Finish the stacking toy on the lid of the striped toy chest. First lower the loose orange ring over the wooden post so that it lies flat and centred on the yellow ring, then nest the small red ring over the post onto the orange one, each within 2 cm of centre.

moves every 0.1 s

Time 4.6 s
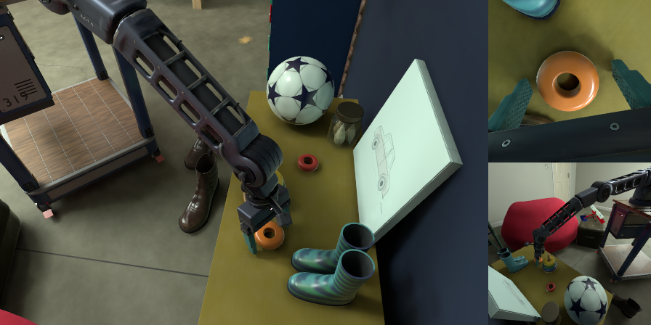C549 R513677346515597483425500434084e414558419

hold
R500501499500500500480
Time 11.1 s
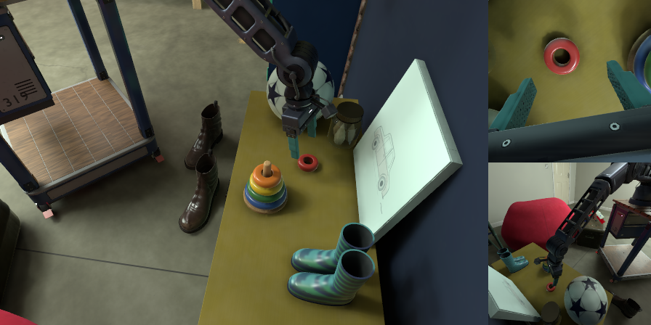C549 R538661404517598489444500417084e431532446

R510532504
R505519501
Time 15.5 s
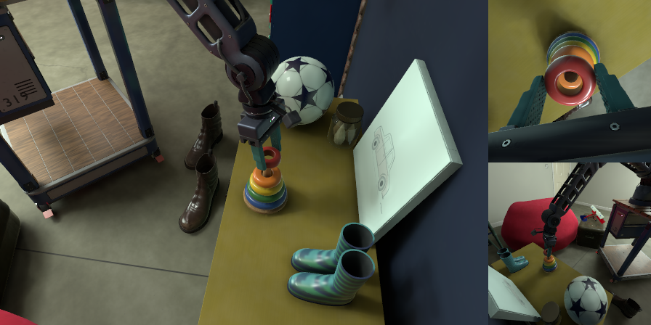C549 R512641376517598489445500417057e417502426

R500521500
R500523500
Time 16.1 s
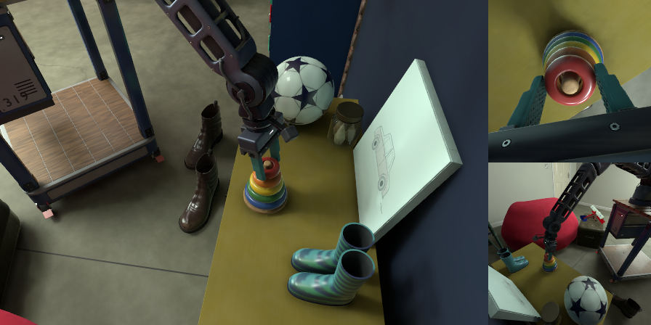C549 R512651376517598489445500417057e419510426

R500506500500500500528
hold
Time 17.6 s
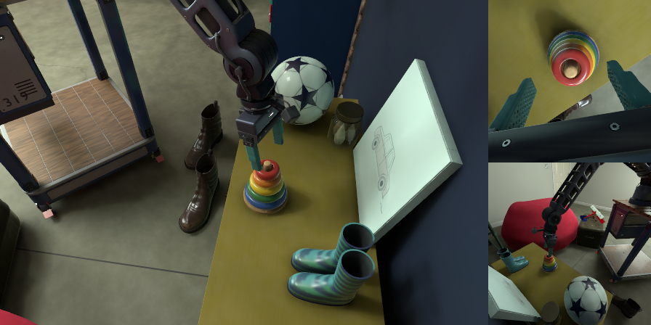C549 R511636377517598489445500417085e416497427

R476449514
R476463514
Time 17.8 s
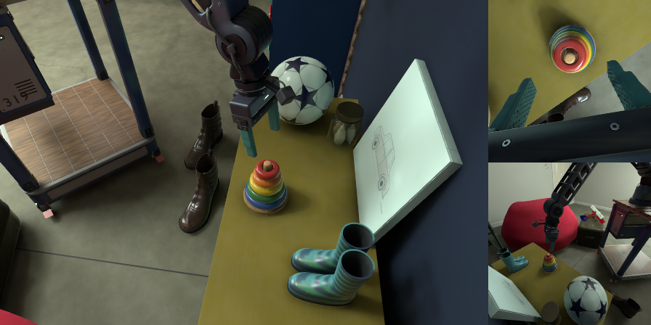C549 R508627379518598488445500417085e413487428

R480476512
R487487508
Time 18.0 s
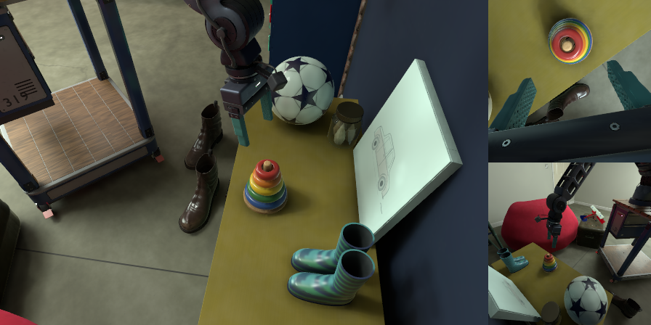C549 R504622381517598489445500417085e411481430

hold
hold
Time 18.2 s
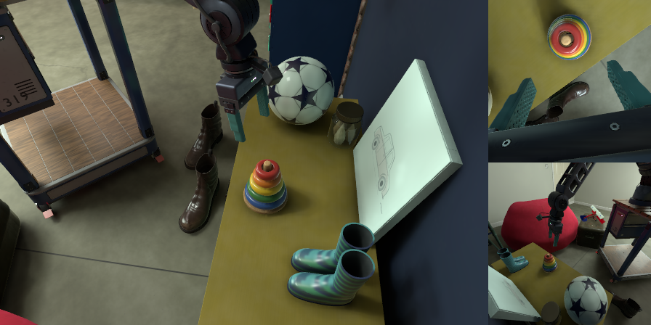C549 R503621382517598489445500417085e410479430

hold
hold
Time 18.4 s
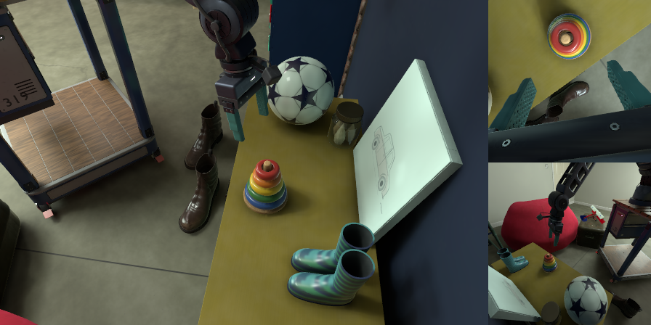C549 R502621382517598489445500417085e410478430

hold
hold
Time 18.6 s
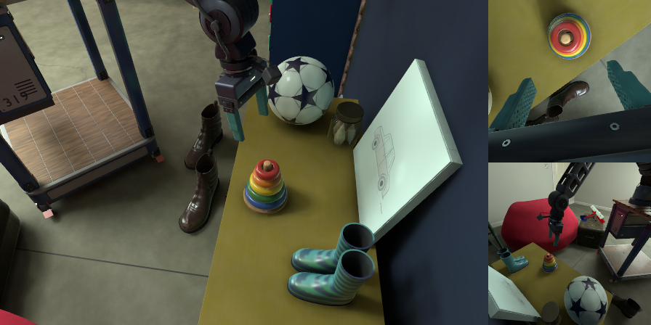C549 R502621382517598489445500417085e410478430

hold
hold
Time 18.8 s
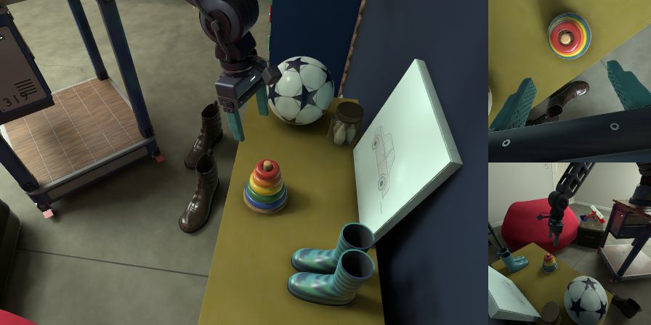C549 R502621382517598489445500417085e410478430

hold
hold
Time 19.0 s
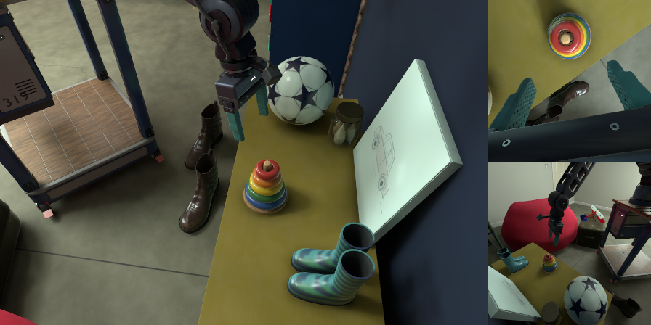C549 R503621382517598489445500417085e410478430

done
